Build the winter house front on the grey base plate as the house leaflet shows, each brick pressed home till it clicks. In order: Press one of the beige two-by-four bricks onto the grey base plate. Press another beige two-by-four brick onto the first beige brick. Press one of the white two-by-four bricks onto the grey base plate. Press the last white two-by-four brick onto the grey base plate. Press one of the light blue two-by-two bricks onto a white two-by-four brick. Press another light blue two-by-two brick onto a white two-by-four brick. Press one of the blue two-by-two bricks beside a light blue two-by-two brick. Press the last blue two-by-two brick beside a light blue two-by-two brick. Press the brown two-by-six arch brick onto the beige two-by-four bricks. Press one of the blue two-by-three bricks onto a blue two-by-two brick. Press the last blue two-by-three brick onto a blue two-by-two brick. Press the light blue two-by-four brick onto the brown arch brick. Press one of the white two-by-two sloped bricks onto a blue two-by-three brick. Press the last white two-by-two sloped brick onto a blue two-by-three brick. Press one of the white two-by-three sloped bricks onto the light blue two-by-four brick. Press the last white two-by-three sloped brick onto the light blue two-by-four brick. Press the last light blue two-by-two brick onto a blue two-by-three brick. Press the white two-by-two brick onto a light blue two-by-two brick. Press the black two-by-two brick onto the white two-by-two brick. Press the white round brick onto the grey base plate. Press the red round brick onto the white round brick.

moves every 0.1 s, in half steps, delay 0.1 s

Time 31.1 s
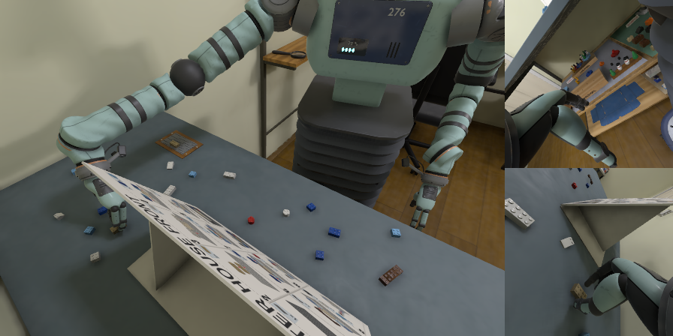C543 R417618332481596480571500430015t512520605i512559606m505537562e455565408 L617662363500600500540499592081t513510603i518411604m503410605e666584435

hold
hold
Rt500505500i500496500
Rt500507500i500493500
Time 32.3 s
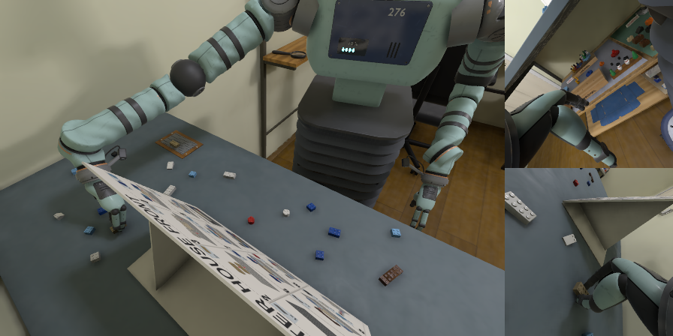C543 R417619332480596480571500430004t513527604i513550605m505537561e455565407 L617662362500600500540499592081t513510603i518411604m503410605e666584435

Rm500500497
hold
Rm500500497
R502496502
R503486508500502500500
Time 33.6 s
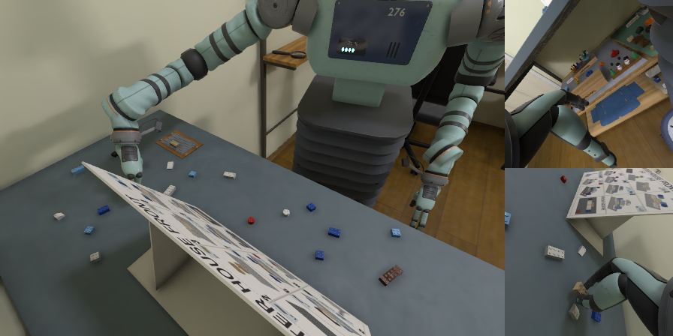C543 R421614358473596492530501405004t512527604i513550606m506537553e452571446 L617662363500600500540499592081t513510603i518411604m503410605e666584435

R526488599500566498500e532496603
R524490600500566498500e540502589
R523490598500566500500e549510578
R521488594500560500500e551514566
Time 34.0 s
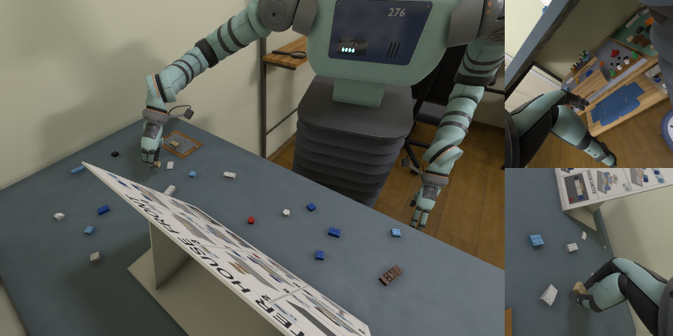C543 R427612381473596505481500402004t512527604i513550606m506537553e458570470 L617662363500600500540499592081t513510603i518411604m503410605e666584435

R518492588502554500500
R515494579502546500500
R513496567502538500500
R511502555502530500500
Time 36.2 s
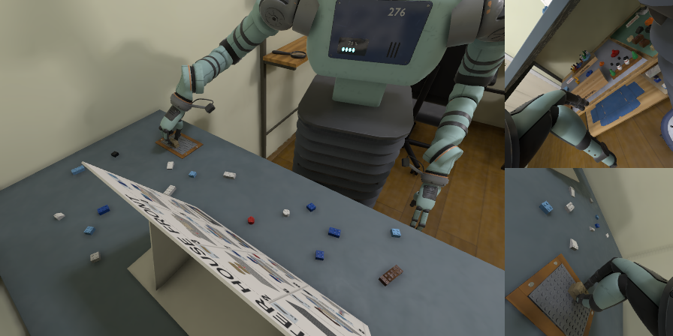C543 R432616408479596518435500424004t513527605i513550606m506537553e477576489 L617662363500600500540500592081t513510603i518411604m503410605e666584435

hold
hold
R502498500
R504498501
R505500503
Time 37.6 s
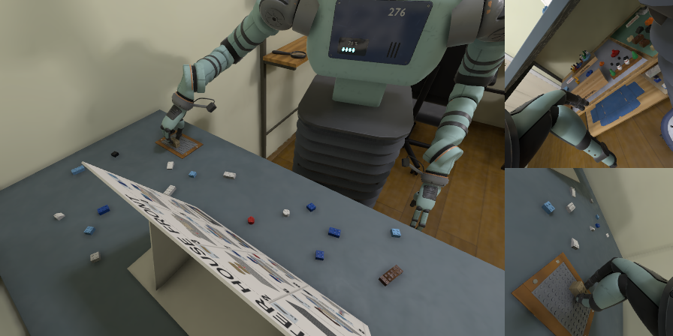C543 R432616409479596518435500424004t514528605i513551606m506537553e478575490 L617662363500600500540500592081t513510603i518411604m503410605e666584435

R498500498
R497500496
R497498494
R497498494
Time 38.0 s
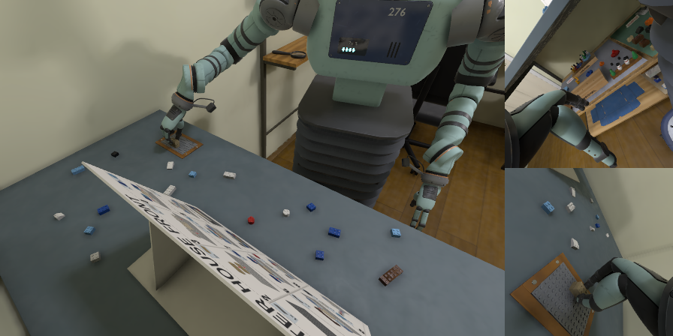C543 R432616409479596518435500424004t513527605i513550606m506537553e478575489 L617662363500600500540500592081t513510603i518411604m503410605e666584435

R497500496
hold
hold
R500498500
R502498502
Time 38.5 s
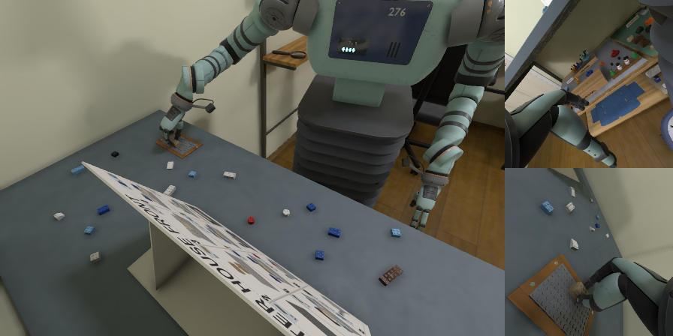C543 R432616408479596518435500424004t512527605i513550606m506537553e477576489 L617662363500600500540500592081t513510603i518411604m503410605e666584435

hold
R503498504
R505498505
hold
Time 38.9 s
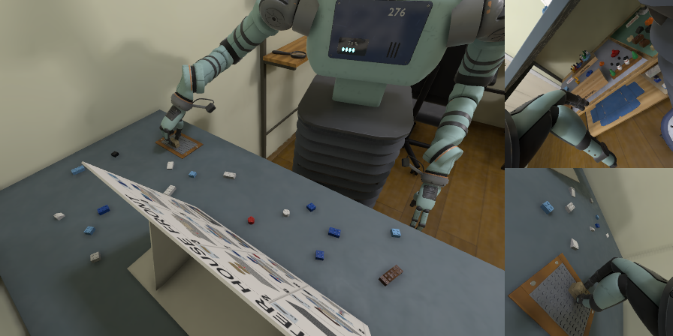C543 R432616409479596518435500424004t513528605i513551606m506537553e477575489 L617662363500600500540500592081t513510603i518411604m503410605e666584435

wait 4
R500500500t501509497i502486495
R500500498t501508498i502488496
R499500496t502507498
R497500496i502490497
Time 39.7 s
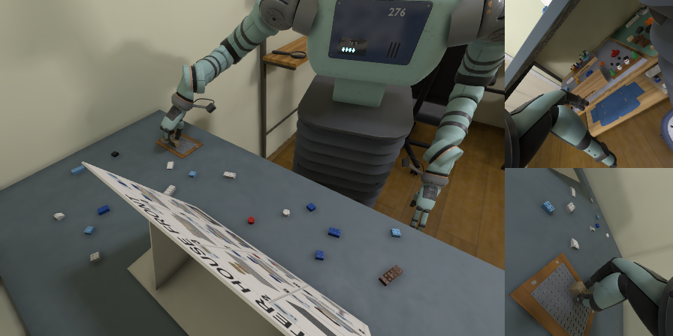C543 R432616409479596518435500424004t512528605i513551606m506537553e478575489 L617662363500600500540500592081t513510603i518411604m503410605e666584435

Rt501507497i501492497
R497500496t501507498i501493498
hold
Ri501494498m500500501
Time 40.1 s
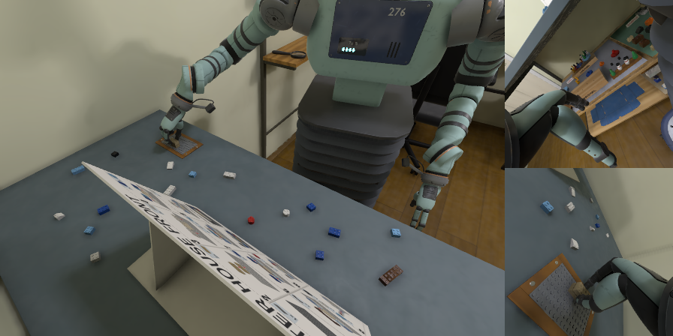C543 R432616408479596518435500424005t513526604i513550605m506537553e477576489 L617662363500600500540500592081t513510603i518411604m503410605e666584435

R502498500
R502496502t501506499i501496499
Rt500502500i500498500m500500499
Rt500499500i500499500m500500499
Rt500498500i500501500
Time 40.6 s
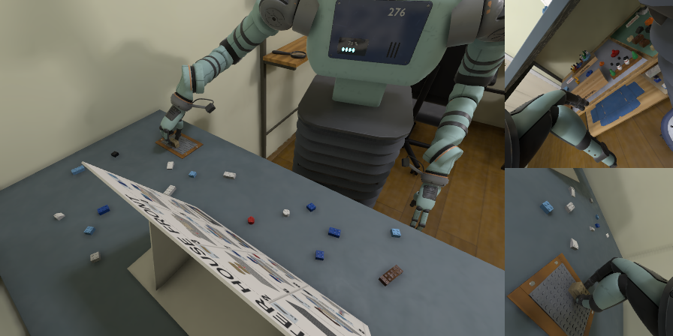C543 R432616409479596518435500424006t513526605i513551606m506537553e477576489 L617662363500600500540500592081t513510603i518411604m503410605e666584435

Rt500497500
Rt500497500i500502500
Rt500497500i500503500
Rt500499500m500500502
Rm500500503
Rt500501500m500500505
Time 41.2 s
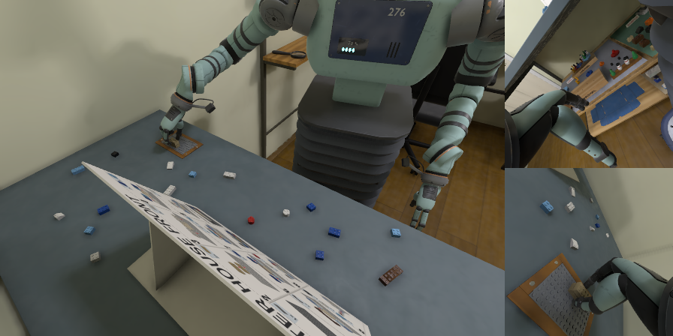C543 R432616409479596518435500424011t512522605i513554606m506537553e477576489 L617662363500600500540500592081t513510603i518411604m503410605e666584435

R502496500
R502488500
R500482500498500498500m499500502
R500484502490500489500
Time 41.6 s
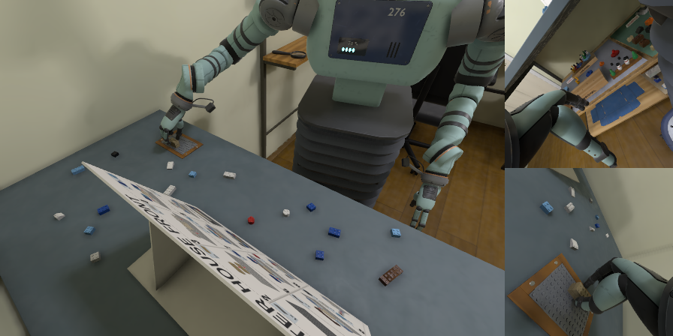C543 R432615409479596518435500424011t512523605i513555606m506537558e477575489 L617662363500600500540500592081t513510603i518411604m503410605e666584435

R501490506481500478500m500500502
R499492508476500473500m500500502
R499492506476500475500
R499494504486502486500m500500502
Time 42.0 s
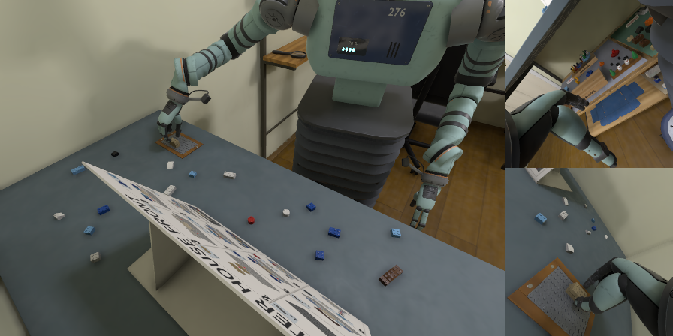C543 R432613409493600506435501424010t512523605i513555606m505537560e478571493 L617662363500600500540500592081t513510603i518411604m503410605e666584435

hold
hold
R502496498500500500500t500504500i500496500m500500501
Rt500507500i500494500
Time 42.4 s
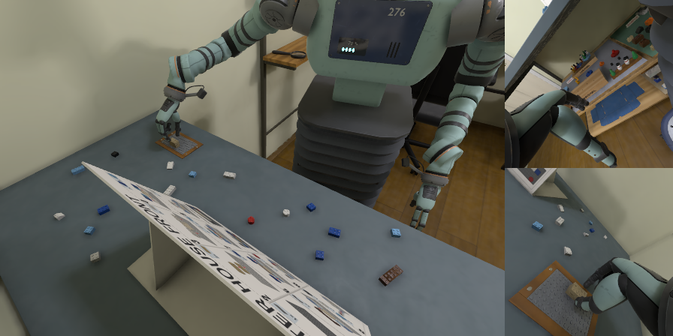C543 R432613410500600500434500424010t512523605i513555606m505537562e478570494 L617662363500600500540500592081t513510603i518411604m503410605e666584435

Ri500493500
Rt500506500i500493500
Rt500506500i501493500
Rt500506500i501493499
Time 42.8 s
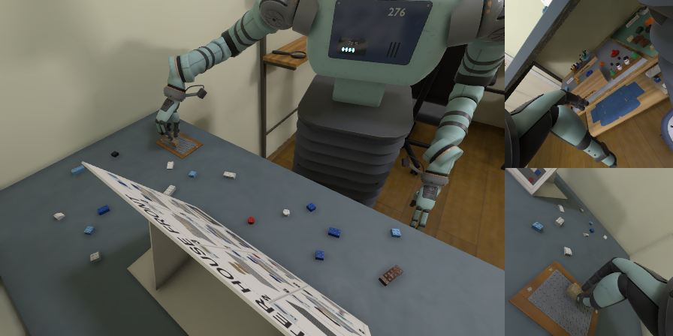C543 R432613410500600500435500424000t513530605i513548606m505537562e478570494 L617662363500600500540500592081t513510603i518411604m503410605e666584435

R502498500t500506500i501495499
R502500500t500506498i501493498m500500499
R502502500i501495498m500500498
R500506498t500504499i500496499
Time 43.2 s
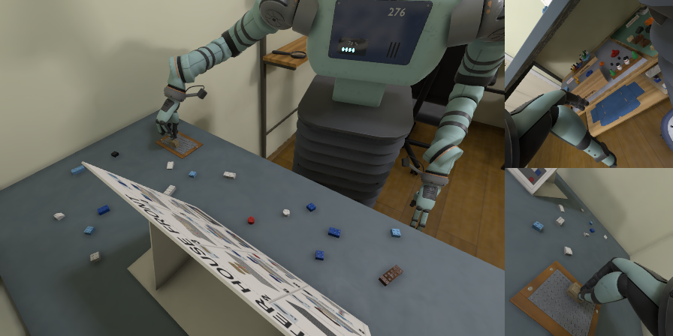C543 R432613410500600500435500424000t512534605i514543605m505537562e478570494 L617662363500600500540500592081t513510603i518411604m503410605e666584435

R500510498t501505499i501496499m500500498
R500512500t501508498i501493498
R500518500t501510497m500500497
R498524500i501492497
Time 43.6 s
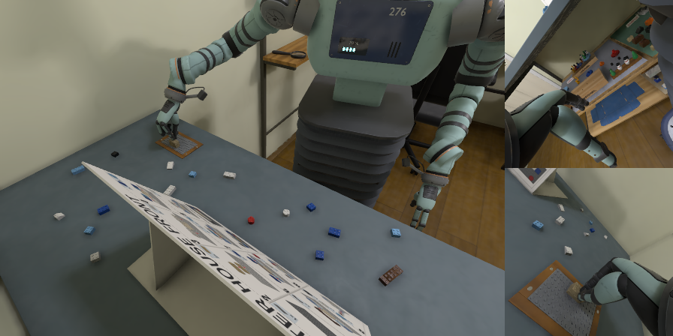C543 R432614410499600500434499424000t512533605i514541605m505537560e479571494 L618662363500600500540500592081t513510603i518411604m503410605e666584435

R498528502m500500497
R498528502m500500497
hold
hold
R500518502
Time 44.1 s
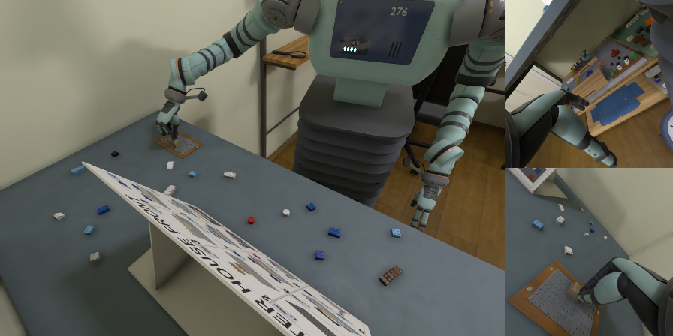C543 R432614410499600499435498424000t512532606i514540604m505537555e479572493 L618663363500600500540500592081t513510603i518411604m503410605e666584435

R502508502
R502498500t501511497
R504486499
R509476495
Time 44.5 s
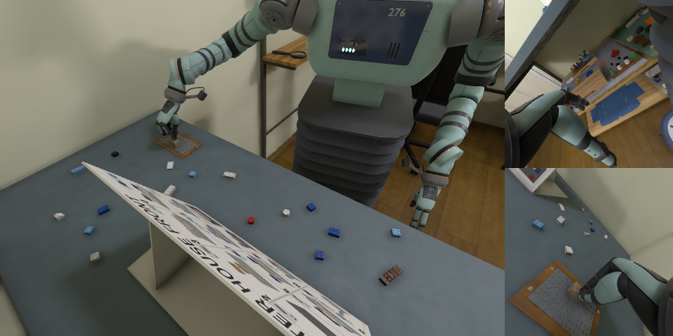C543 R432614410500600500434500424000t512533605i514540605m505537555e479571494 L617662363500600500540499592081t513510603i518411604m503410605e666584435

R516474488500498500500t501504499i500502501m500500502
R529480474500494500500m500500504
R543488462500490500500m500500504
R558494448500484500500t501499500i500503501m500500504e489518477
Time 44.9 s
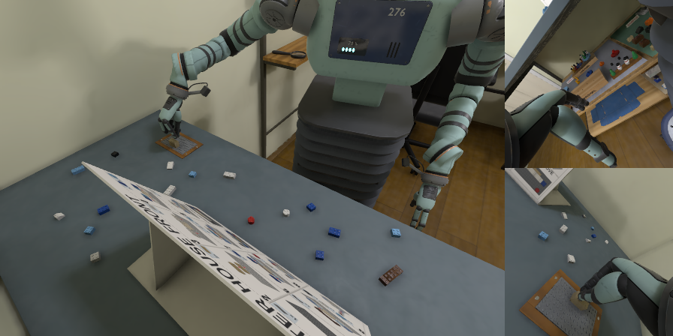C543 R437610406500600500437500422000t512534605i514543605m505537558e477569493 L617662363500600500540500592081t513510603i518411604m503410605e666584435

R568498438500480500500t501492500i499510501m500500503
R577500431500476500500t501487499i499514500m500500503
R581500428500474500500t500488499i498513499
R579500431500476498500t500492499i499509498
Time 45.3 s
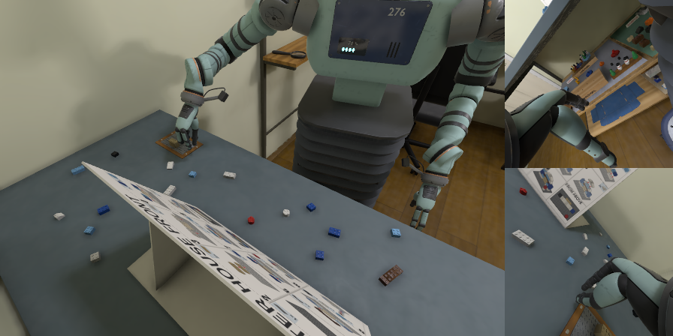C543 R453610393499600500450500413006t513526605i513552607m505537562e473574487 L617662363500600500540500592081t513510603i518411604m503410605e666584435

R576500433500478498500e482532442
R567500441500480498500e486532443
R558500450500482498500e489528449
R549500459500488500500
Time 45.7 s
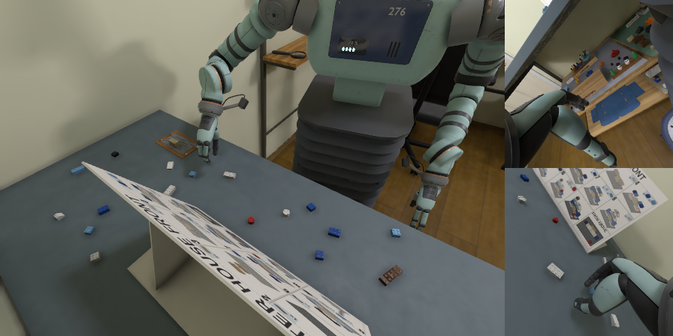C543 R468611379500600500464500407014t513521604i513559605m505537562e469580474 L617662363500600500540500592081t513510603i518411604m503410605e666584435

R538502469500492500500
R525506478498494498500
R515508488
R507504495
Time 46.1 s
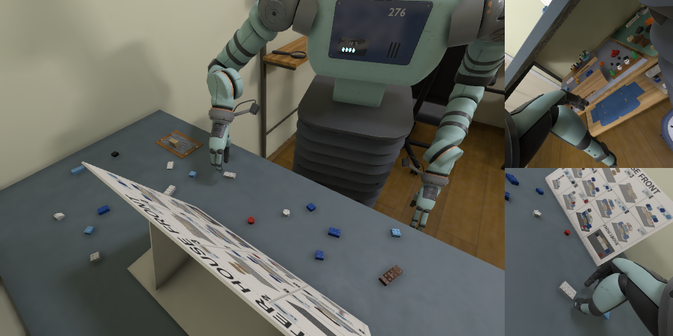C543 R476612373500600500470500405015t513520604i513559605m505537562e469585466 L617662363500600500540499592081t513510603i518411604m503410605e666584435

hold
hold
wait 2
R512510496
R519522493
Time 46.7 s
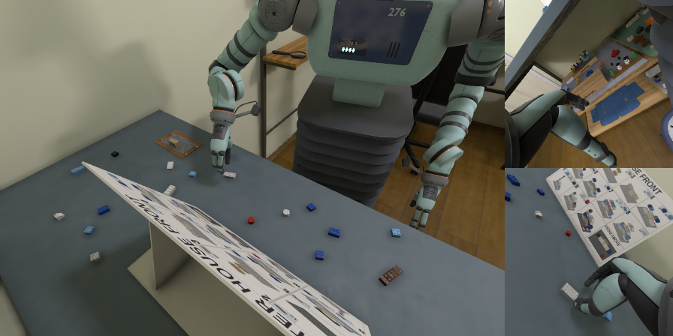C543 R476613373500600500470500405015t513520604i513559605m505537562e469586466 L617662363500600500540499592081t513510603i518411604m503410605e666584435

R513522494
R506518497
R500514500
R500510502
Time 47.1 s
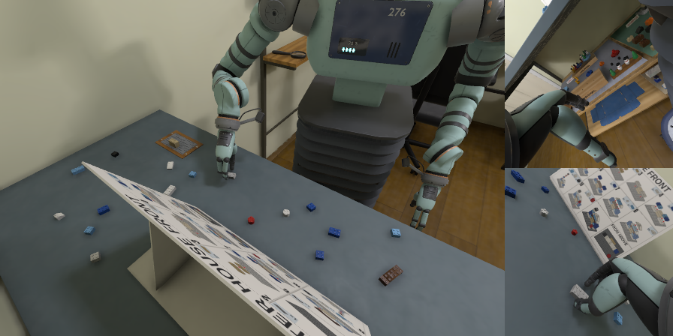C543 R479618371500600500470500405015t513520604i513559605m505537562e472589465 L617662363500600500540499592081t513510603i518411604m503410605e666584435

hold
hold
hold
Rt500505500i500496500
hold
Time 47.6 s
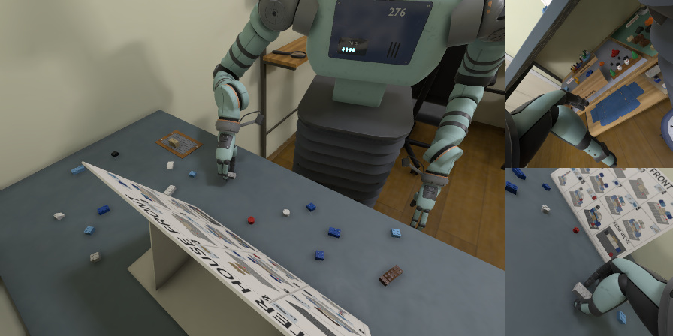C543 R479619372500600500470500405015t513520604i513559605m505537562e473589466 L617662363500600500540499592081t513510603i518411604m503410605e666584435

Rt500505500i500496500
Rt500504500i500496500
Rt500504500i500496500
Ri500495500
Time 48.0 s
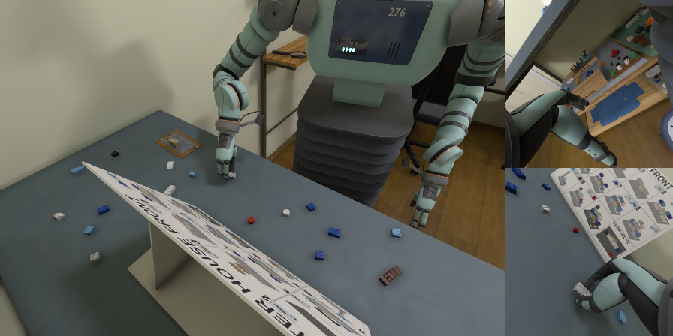C543 R479619372500600500470500405006t513526604i513554605m505537562e473589466 L617662363500600500540499592081t513510603i518411604m503410605e666584435

Rt500501500i500499500
Rt500504498i501495498m500500499
Rt501510497i502490497m500500497
Rt501513496i502487496
Rm500500497
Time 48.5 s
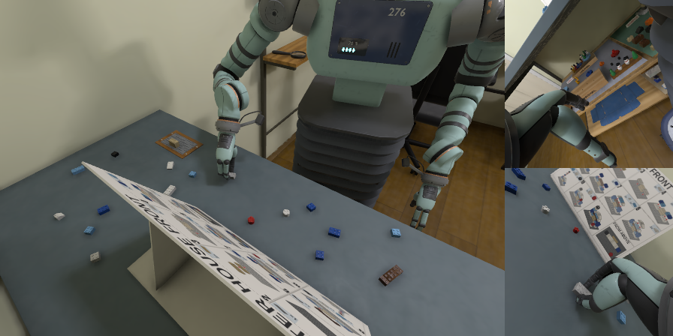C543 R479619372500600500470500405004t513527604i513552605m505537561e473589466 L617662363500600500540499592081t513510603i518411604m503410605e666584435

Rt501513496m500500497
hold
Rm500500497
hold
R498492500
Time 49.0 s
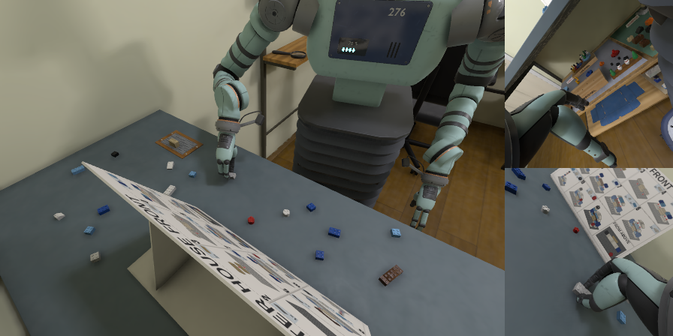C543 R479619372500600500470500405003t513528604i513551605m506537557e473589466 L617662363500600500540499592081t513510603i518411604m503410605e666584435

R495482505m500500498
R484478514500504500500
R468482529502508500500
R453486543502512500500m500501498
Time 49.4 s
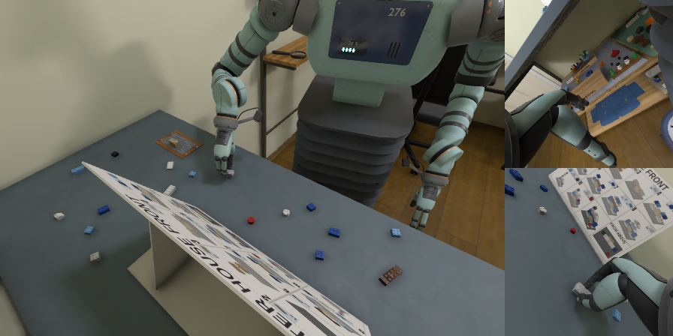C543 R477617373500600500469500405003t513528604i513551605m506537555e472587467 L617662363500600500540499592081t513510603i518411604m503410605e666584435

R441490552500518502500
R432492562500522502500
R426492566500526500500
R426492565500526500500
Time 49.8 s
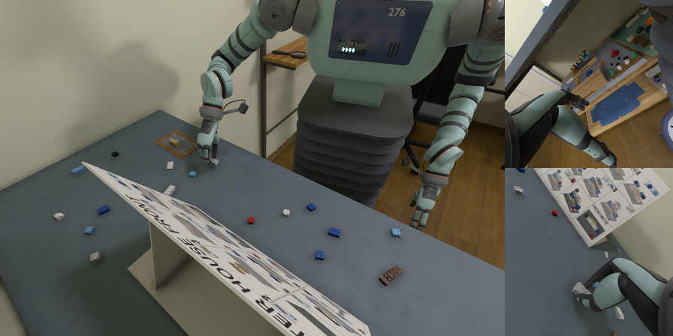C543 R464615384500600500457500410004t513528604i513551605m506538553e471579478 L617662363500600500540500592081t513510603i518411604m503410605e666584435

R431494560500524502500e522476543
R439494553500520502500e521482534
R448494547500516502500e516484526
R457500538502512502500
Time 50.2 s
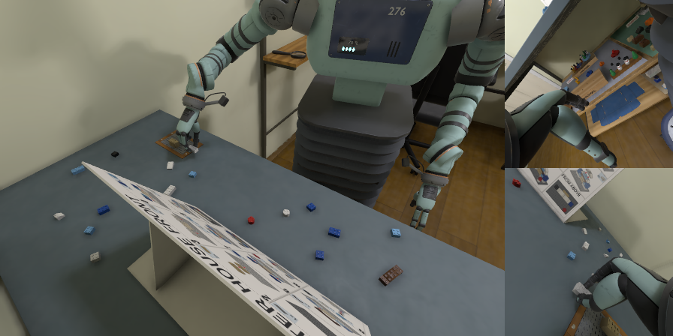C543 R448613397500600500442500419004t513528604i513551605m506538553e475573489 L617662363500600500540500592081t513510603i518411604m503410605e666584435

R466508529502510500500
R478514519500506500500
R489516510
R497514505
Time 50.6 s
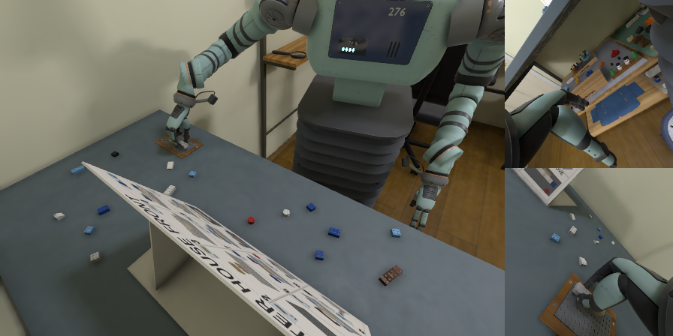C543 R440615404501600500436500423004t513528604i513551605m506538553e477571492 L617662363500600500540500592081t513510603i518411604m503410605e666584435

R500510500
R502506500
hold
hold
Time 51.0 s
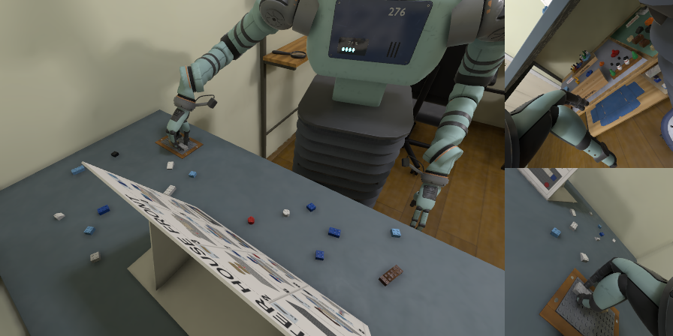C543 R440618405500600500436500423004t513528604i513551605m506538553e478572492 L617662363500600500540500592081t513510603i518411604m503410605e666584435

hold
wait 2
R496500503
R495500507500502500500
R497498506
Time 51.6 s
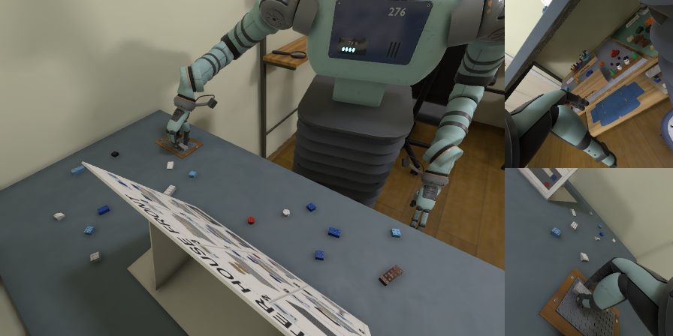C543 R439618405500600500436500423004t513528604i513551605m506538553e478572492 L617662363500600500540500592081t513510603i518411604m503410605e666584435

R503498506
R505500505
R506500503
R505498503t501511496i502487495
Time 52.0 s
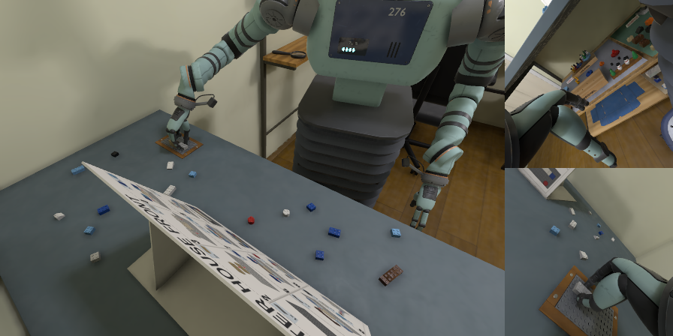C543 R439618406500600500435500424003t513529604i513552605m506538553e479572493 L617662363500600500540499592081t513510603i518411604m503410605e666584435

hold
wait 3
R502500498t501507498i502487496
R499500494t501506499i502489497
R499502496t501505498i502490497
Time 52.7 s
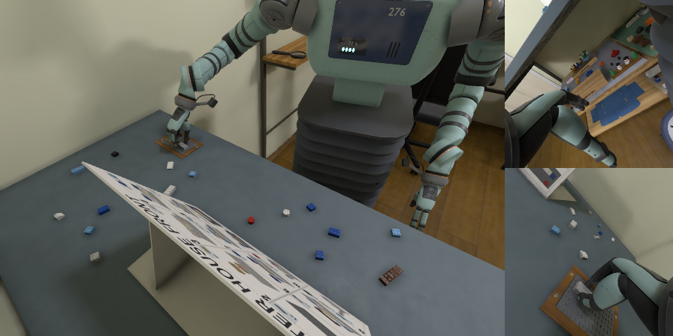C543 R439618406500600500435500424003t513529604i513553605m506538553e479572493 L617662363500600500540499592081t513510603i518411604m503410605e666584435

Rt501506498i501492498
R502500498t501505499i501494499
R502498498t500504499i500496499
R502496498t500501500i500499500
Rt500500499i500501500
Rt500499500
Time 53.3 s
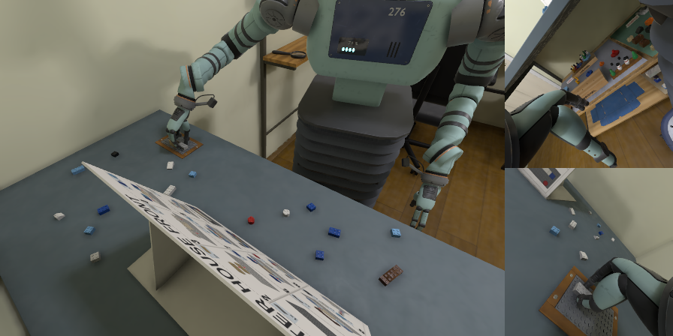C543 R439618406500600500435500424006t513526604i513553606m506538553e479572493 L617662363500600500540500592081t513510603i518411604m503410605e666584435

Rt500498500i500502500
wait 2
Rt500499500m500500502
Rt500498500i500501500m500499505
R502490500m500499504
R502482500m500499506
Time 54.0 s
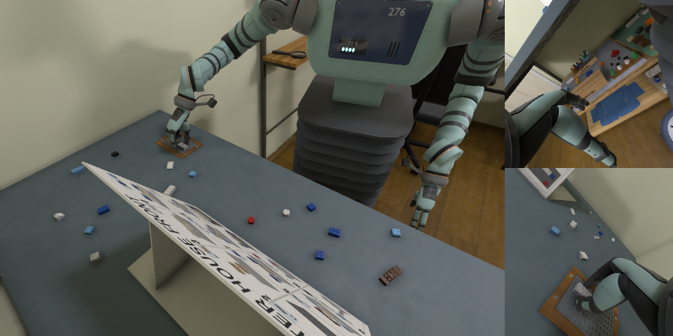C543 R439618406500600500435500424009t513524604i513555606m506537556e479572493 L617662363500600500540500592081t513510603i518411604m503410605e666584435

R500482502m500500503
R499486506m500501503
Rm500500502
R502496502
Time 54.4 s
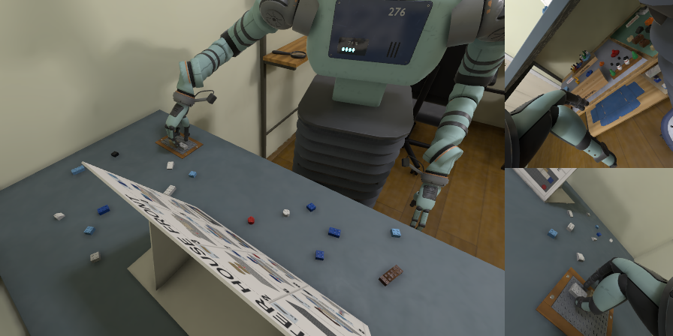C543 R439615406500600500435500424010t512523604i513555606m506537560e478570494 L617662363500600500540500592081t513510603i518411604m503410605e666584435

Rt500502500i500496500m499499502
Rt500504500i500494500
Rt500504500
Rt500504500i501494500m500500501
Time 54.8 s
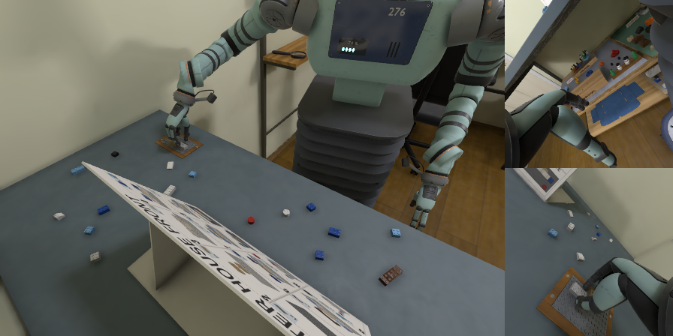C543 R439615407500600500435500424006t513525604i513552606m505536562e478570494 L617662363500600500540500592081t513510603i518411604m503410605e666584435

Rt500504500i501494500
Ri501494500
Rt500504500i501494499
Rt500504500
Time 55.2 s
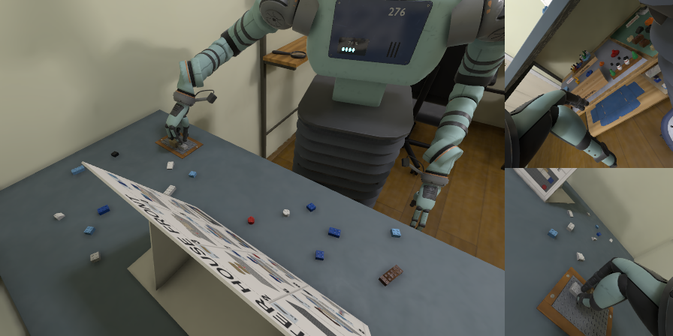C543 R439615407500600500435500424000t513530604i514545606m505536563e478570494 L617662363500600500540500592081t513510603i518411604m503410605e666584435

Rt500504500
R500498498t500504500i500499500
R500502498t500505500
R500506500t500502499i500498499
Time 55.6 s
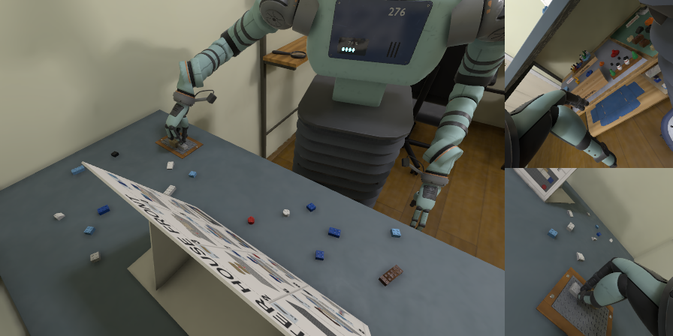C543 R439615406500600500435500424000t513533605i514543606m505536563e478570494 L617662363500600500540500592081t513510603i518411604m503410605e666584435

R500510500t501507498i501492498m500500498
R500516500t501505498i501494498m500500497
R500520502
R500526502t500507498i501493498m500500497
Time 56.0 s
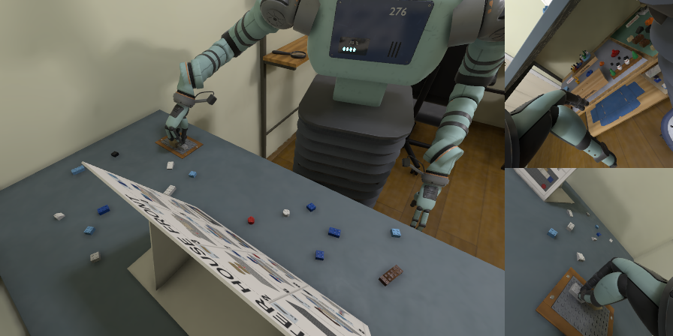C543 R439616406499600499435499424000t513534604i514543605m505536561e478571494 L618662363500600500540500592081t513510603i518411604m503410605e666584435

R499530504t501507498m500500497
R499530504
Rt500505499i500498499
R499530504m500500501
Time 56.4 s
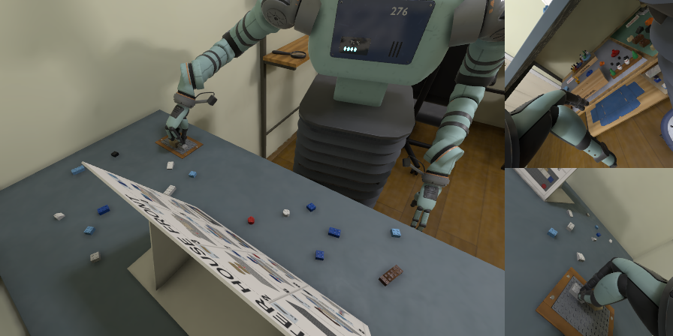C543 R439616406498600499435498424000t512533605i514541605m505536557e479571493 L618663363500600500540500592081t513510603i518411604m503410605e666584435

Rt500504499i500499500m500500502
Ri500501500m500500503
Rt500504499m500500503
Rt500505499i500499500
R499532504
R499534504t501510497i501492497
